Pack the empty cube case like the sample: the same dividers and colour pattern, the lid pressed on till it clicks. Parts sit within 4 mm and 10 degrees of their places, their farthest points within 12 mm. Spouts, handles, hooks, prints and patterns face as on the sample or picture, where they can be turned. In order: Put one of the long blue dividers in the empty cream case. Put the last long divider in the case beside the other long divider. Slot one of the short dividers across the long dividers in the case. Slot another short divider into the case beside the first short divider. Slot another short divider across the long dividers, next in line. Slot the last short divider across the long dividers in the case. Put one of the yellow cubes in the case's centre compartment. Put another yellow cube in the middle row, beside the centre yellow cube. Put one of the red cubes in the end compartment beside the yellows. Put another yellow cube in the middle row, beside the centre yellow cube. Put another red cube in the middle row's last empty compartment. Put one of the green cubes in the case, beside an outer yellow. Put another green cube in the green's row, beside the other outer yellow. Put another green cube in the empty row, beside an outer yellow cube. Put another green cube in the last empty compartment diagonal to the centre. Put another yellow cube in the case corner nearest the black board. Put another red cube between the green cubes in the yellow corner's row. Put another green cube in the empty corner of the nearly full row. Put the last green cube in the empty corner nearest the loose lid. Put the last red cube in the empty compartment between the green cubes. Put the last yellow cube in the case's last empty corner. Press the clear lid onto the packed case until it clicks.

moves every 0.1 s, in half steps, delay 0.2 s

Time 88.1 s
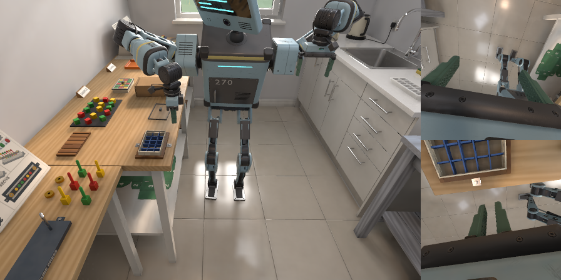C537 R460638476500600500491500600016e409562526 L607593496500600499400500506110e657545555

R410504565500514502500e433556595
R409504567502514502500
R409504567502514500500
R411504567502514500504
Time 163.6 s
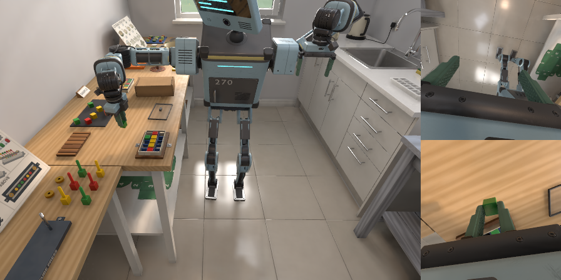C537 R404645478500599515519485597024e390591544 L607593496500600499400500506110e657544555

R580506436504484498500
R568512443504486498500
R553520456502490498500
R528524476500494498500
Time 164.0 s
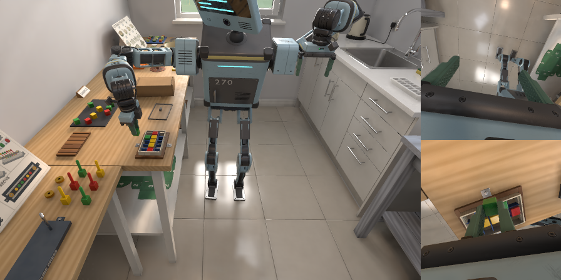C537 R422645463500598519506481598024e400587526 L607593496500600499400500506110e657544555

R510522493
R500514500
hold
hold
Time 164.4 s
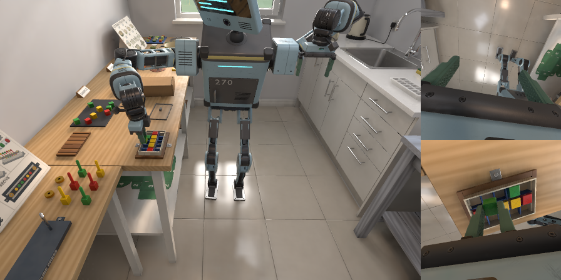C537 R429650457500598520501480598024e405588518 L607593496500600499400500506110e657544555

hold
R498506500502500502500
R498512500504498502500
R500516500
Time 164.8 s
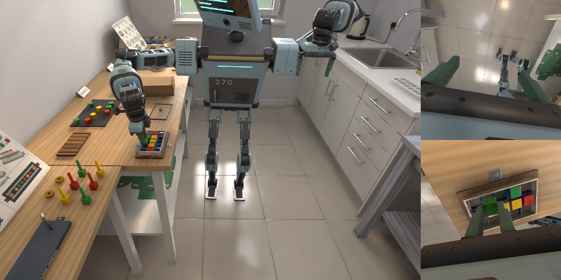C537 R429651457500598520501480598024e405588518 L607593496500600499400500506110e657544555

R500514500
R496510502
R494508502
R496508502
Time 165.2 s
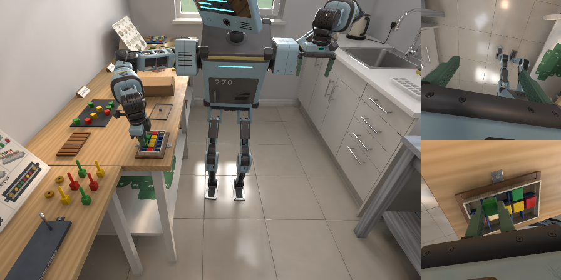C537 R429654457499598521500479598024e406589517 L607593496500600499400500506110e657544555

R498506500
R500506496
R500506494498500502500
R502508496492500501500
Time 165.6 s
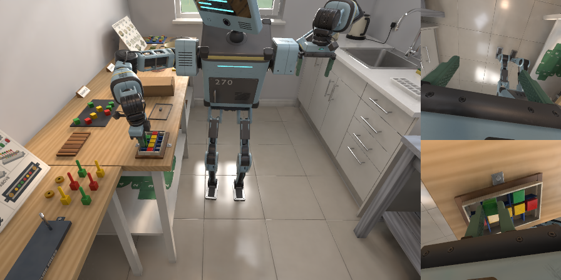C537 R428655457500598521500479598024e405590517 L607593496500600499400500506110e657544555

R502510502484500499500
R498512506478500500500
R498514506476500502500
R500512504482500501500
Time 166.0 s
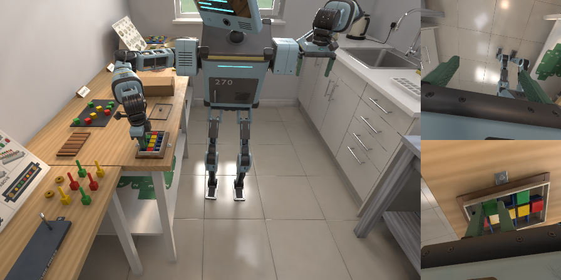C537 R428657457499599513500487599024e404590519 L607593496500600499400500506110e657544555

R502508502490500499500
R502504500
hold
hold
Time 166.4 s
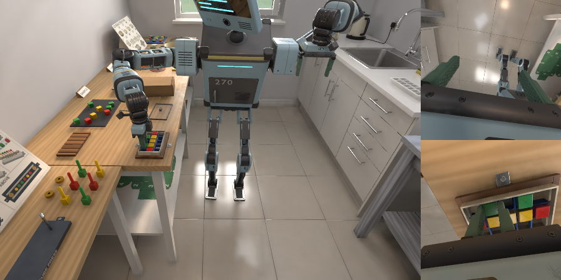C537 R428660458499600502501498600024e399591526 L607593496500600499400500506110e657544555

R500500500500500500509
hold
hold
hold
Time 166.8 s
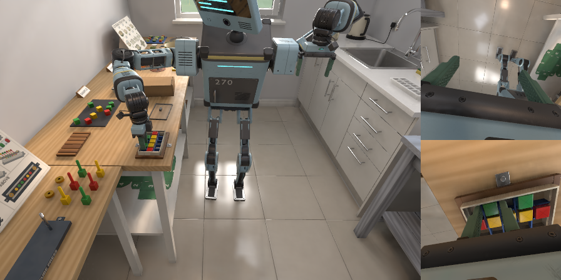C537 R428660458499600502501498600033e399591526 L607593496500600499400500506110e657544555

R500498500
R500490500
R498478500
R492460505500502500500
R483446509500504500500
R458446523500510500500
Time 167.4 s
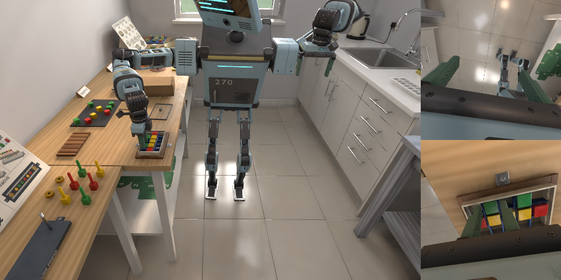C537 R428657458499600501501499600033e399590526 L607593496500600499400500506110e657544555

R430456537500518500500
R413472544500522500500e467512565
R407486547500522500500
R405498549500522500500
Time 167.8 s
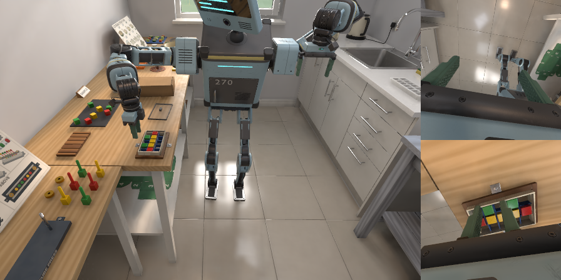C537 R419647463499600501508499600033e395587534 L607593496500600499400500506110e657544555

R407498549500522500500
R407500549500522502500
R407500549500522502500
R407500549500522500500
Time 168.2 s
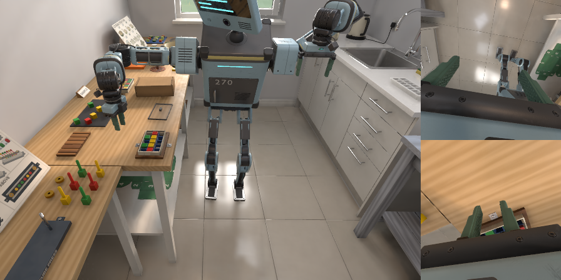C537 R399645473500600501525499597033e389591548 L607593496500600499400500506110e657545555

R405500549500522500500
R407500549500522500500
R407500549500522502500
R407500549500522502500
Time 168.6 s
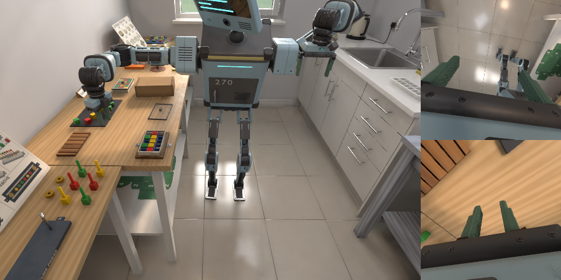C537 R378645483500600501541499591033e386594559 L607593496500600499400500506110e657545555

R409498549500522500500
R407500549500522500500
R407502547500522500500
R409506547500520502500
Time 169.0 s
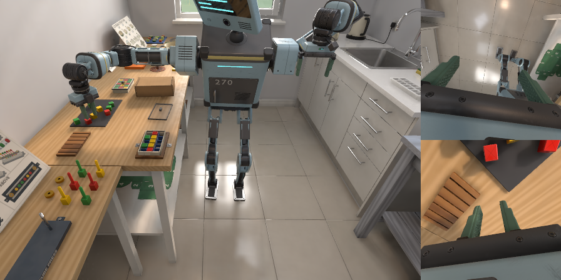C537 R358645494500600500556499583033e385596564 L607593496500600499400500506110e657545555

R413510544500520502500
R430522535498518502500
R450532526500512502500
R473530514500506502500
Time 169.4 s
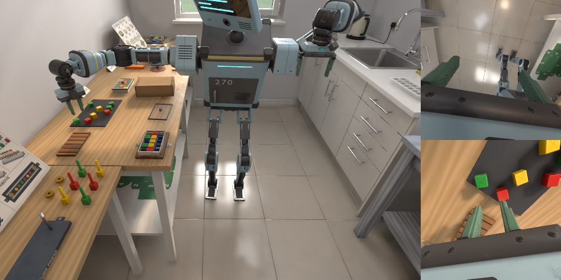C537 R338646504501600500568499573033e385596563 L607593496500600499400500506110e657545555

R490524503
hold
R500504500
hold
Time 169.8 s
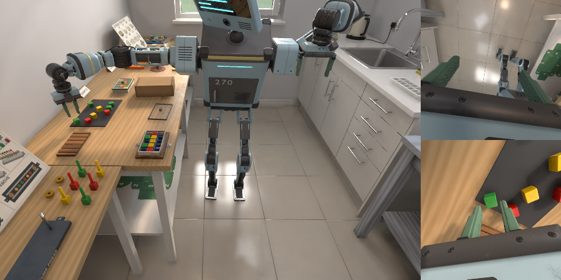C537 R331653508500600500573500569033e386596561 L607593496500600499400500506110e657545555

R500500500
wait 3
R500498498
hold
hold
